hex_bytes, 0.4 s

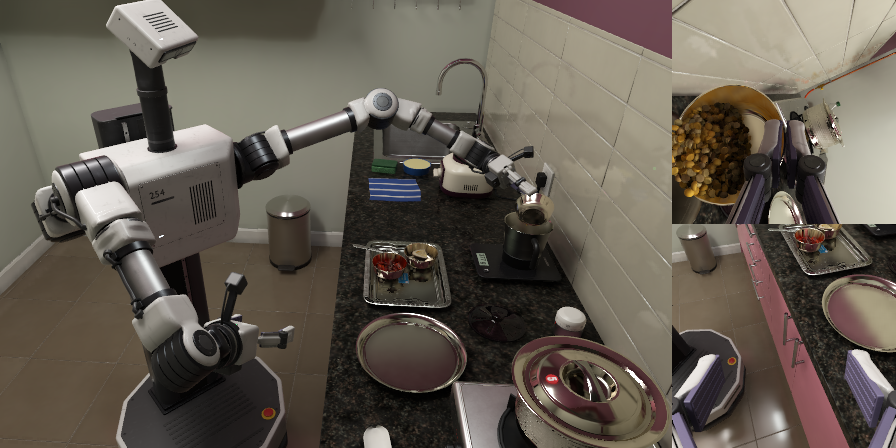R -122 589 652, 34 48 81, 93 -6 -35, 90. L 492 559 1120, 37 9 -93, -44 -86 -26, 3. Camera 801, 0 50 86, 100 0 0

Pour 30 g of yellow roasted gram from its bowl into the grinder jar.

8007FF7FF8008008000EC8257E27CB76D84478AFFF
